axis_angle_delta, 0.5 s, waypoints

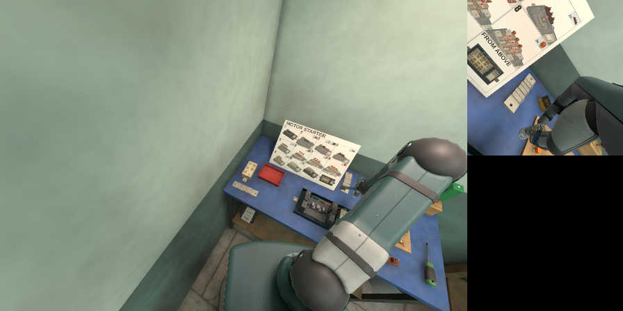R 479 -404 147, -8 -21 -97, 88 -47 3, 2, tips 15 35 124, 16 60 125, 6 44 63. Base. Camera 16 180 956, 62 6 -78, 9 -100 0

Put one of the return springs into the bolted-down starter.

position: -5.2 10.0 -1.5; rotation: 0.77 0.21 0.60 0.6; gripper: 0.0; thumb: 0.1 1.0 -0.3; index: 0.1 -0.9 -0.3; middle: 0.0 0.0 0.0
